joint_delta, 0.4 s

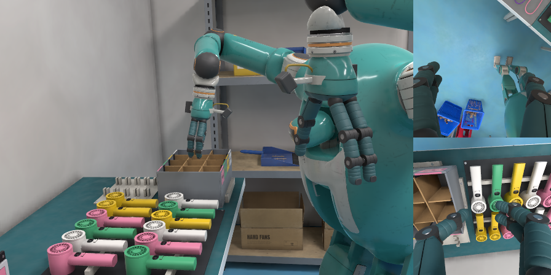R joints 107 87 -87 136 93 -76 12, 366 -240 192, 17 -1 -98, 49 87 8, 41, tips 0 -30 145, 12 29 146, -12 28 147. L joints 92 99 -54 115 -66 103 -47, 359 357 317, 0 0 -100, 0 -100 0, 126, tips 0 75 145, 12 -74 147, -12 -74 147. Torso joints 469. Base. Camera 720 868 497, -32 -92 -23, -94 34 -5

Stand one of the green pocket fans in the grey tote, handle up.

R526285496399427463626501t500500500i500500500m500500500 L502502502501502501500500 T499 B500500500
